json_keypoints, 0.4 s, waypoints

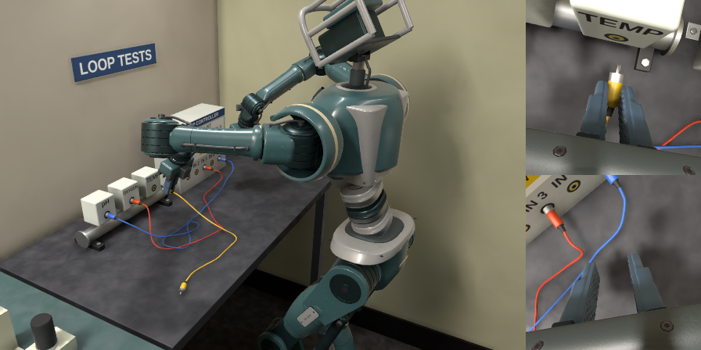R 517 -115 933, 39 -10 -91, -27 -96 -1, 30. L 542 201 893, 39 5 -92, 14 -99 0, 12. Base. Camera -452 1035 1524, 54 -73 -42, -80 -60 2
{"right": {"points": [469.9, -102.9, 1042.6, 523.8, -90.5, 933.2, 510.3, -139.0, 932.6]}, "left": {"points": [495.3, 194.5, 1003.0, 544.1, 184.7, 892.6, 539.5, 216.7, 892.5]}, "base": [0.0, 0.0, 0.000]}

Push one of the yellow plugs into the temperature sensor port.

{"right": {"points": [469.9, -102.9, 1042.5, 523.8, -90.5, 933.1, 510.3, -139.0, 932.6]}, "left": {"points": [511.5, 204.0, 1005.0, 559.6, 200.6, 894.7, 556.9, 220.5, 894.7]}, "base": [0.2, 0.0, 0.000]}
